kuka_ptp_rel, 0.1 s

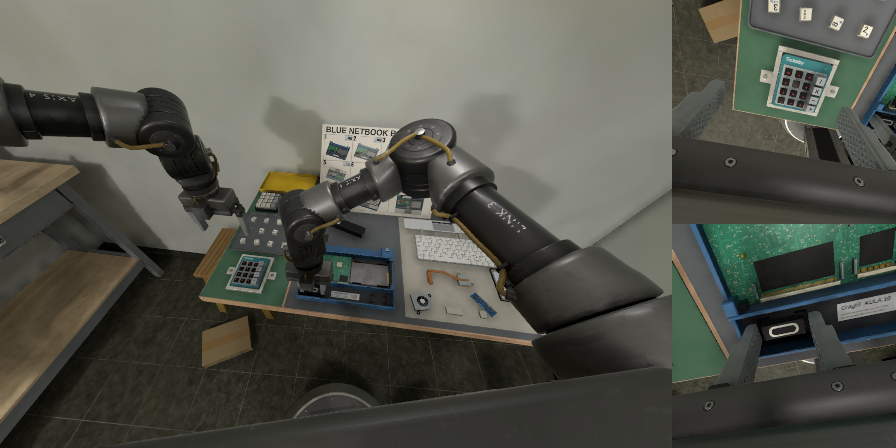R joints 92 -6 -113 98 -66 -1 27, 421 25 23, 0 1 -100, -24 -97 -1, 48. L joints 115 26 -125 99 -64 19 -33, 546 238 165, 0 0 -100, -24 -97 0, 110. Torso joints 765. Base. Camera 129 -8 609, 67 -7 -74, -11 -99 0

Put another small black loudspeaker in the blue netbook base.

R: PTP_REL {A1 1.27, A2 0.92, A3 0.95, A4 1.66, A5 -0.67, A6 0.76, A7 0.69}
